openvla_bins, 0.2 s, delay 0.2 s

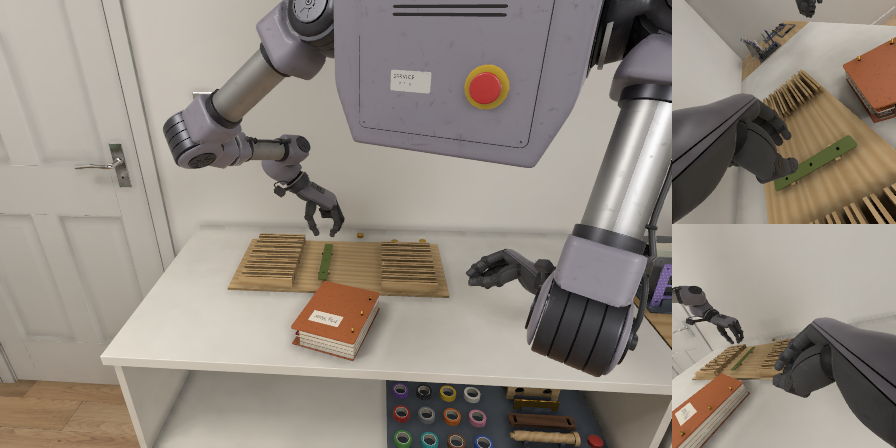R 289 112 937, -80 37 47, 16 -62 77, 4, tips 15 37 125, 21 57 125, 5 57 125, -12 57 122, -30 58 110. L -31 20 1216, 6 89 46, -100 1 10, 28, tips 15 -26 124, 22 -68 125, 5 -68 125, -11 -40 66, -27 -37 59. Base. Camera 690, -2 -89 -46

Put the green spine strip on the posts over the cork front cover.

128 128 128 128 128 128 12 128 128 128 128 128 128 128 128 128 128 128 128 128 128 128 129 137 132 127 130 128 95 128 128 128 128 128 128 128 128 128 128 128 128 128 128 128 128 128 128
